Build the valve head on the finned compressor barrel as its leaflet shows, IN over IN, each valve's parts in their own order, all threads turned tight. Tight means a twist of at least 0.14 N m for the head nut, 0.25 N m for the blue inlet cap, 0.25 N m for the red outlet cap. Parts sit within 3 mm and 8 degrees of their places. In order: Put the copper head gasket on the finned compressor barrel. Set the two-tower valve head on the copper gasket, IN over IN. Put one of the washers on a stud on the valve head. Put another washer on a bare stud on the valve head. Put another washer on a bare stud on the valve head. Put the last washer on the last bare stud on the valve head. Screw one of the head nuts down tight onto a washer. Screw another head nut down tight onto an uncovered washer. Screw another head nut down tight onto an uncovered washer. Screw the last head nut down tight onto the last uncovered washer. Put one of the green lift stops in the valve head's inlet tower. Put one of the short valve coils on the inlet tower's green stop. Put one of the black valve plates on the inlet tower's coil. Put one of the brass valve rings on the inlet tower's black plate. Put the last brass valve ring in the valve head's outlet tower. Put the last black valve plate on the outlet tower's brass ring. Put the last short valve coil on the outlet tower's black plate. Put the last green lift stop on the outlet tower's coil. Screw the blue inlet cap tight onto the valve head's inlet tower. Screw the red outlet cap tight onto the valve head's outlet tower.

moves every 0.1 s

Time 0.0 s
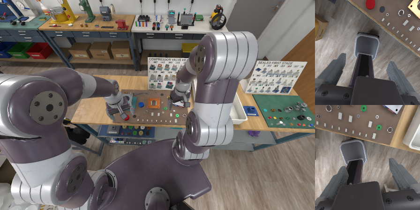C557 R527646346500600501593500537094e529534301 L450642325500600499593501537094e445536276 E478557

R500499499 L500499499
R495499497 L493500496
R487499494 L483501492
R482499491 L471501487
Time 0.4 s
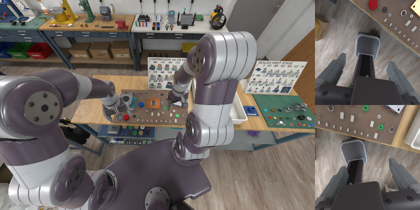C557 R523646344500600501593500537094e528534300 L445643323500600499593501537094e444536274 E478557

R480499490 L462501484501500500500
R485499492 L458501483
L457501482
R499499499 L462501484
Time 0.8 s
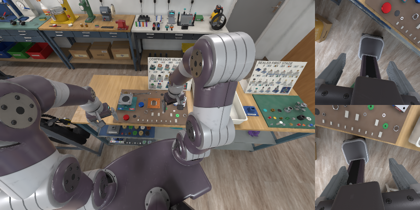C557 R519645342500600501593499537094e527534299 L427643316501600500593499537094e438534271 E478557

L468501486
L480501491
L492500496
L498499499
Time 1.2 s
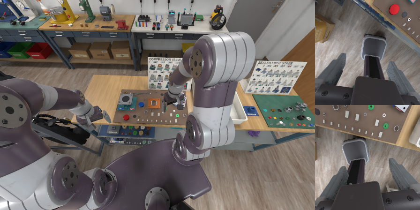C557 R519645342500600500593500537094e527534299 L420644313501600500593500537094e435534269 E478557

hold
hold
hold
hold
L500499498
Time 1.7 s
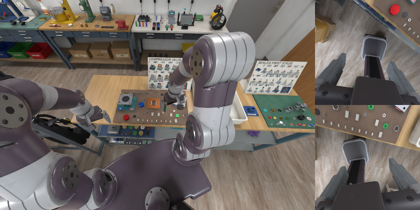C557 R519645342500600500593500537094e527534299 L420644313500600500593500537094e434534269 E478557

R500499498
hold
hold
hold
R500502500 L500502499
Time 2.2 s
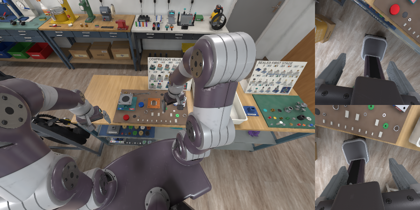C557 R518645342500600501593500537094e526534299 L420644313500600500593500537094e435534269 E478557

R500509500e500509502 L500509499e500509500
R500517499e500518500 L500517499e500517500
R500521499e500522500 L500521499e500521500
R500519499500500500500e500520500 L500519499e500520500
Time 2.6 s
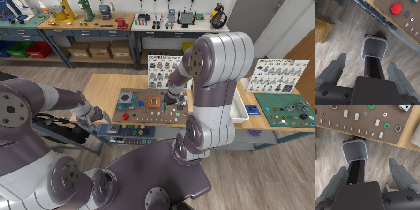C557 R518646342500600500593500537094e526534300 L420645313500600500593500537094e434534269 E478557

R501515499e501518498 L500514499e501518497
Re501510497 L501507499
R500500499 L501501499
L500499499
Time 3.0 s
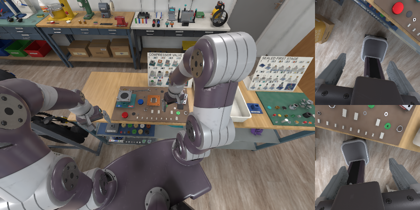C557 R519645342500600500593500537094e527534299 L420643313500600500593500537094e435534268 E478557

hold
R500500499
hold
B503504496
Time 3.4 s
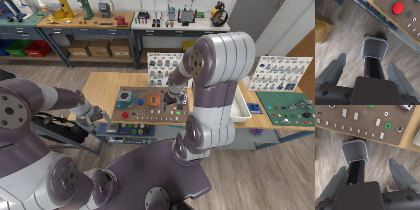C557 R519645342500600500593500537094e526534299 L420644313500600500593500537094e435534269 E478557

B510512487
B518521478
B524529469
B530537462
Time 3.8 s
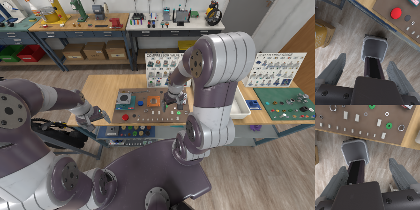C557 R517645342500600500593500537094e524534300 L419643313500600500593500537094e432534269 E478557

B536542456
B540546451
B541547449
B541547448
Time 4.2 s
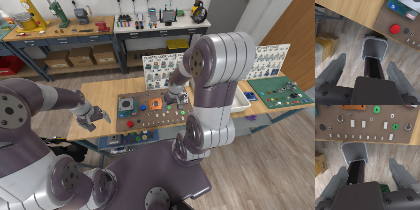C557 R519645342500600500593500537094e527534300 L420644313500600500593500537094e435534269 E478557

B540546450
B538544454
B533539459
B528533464
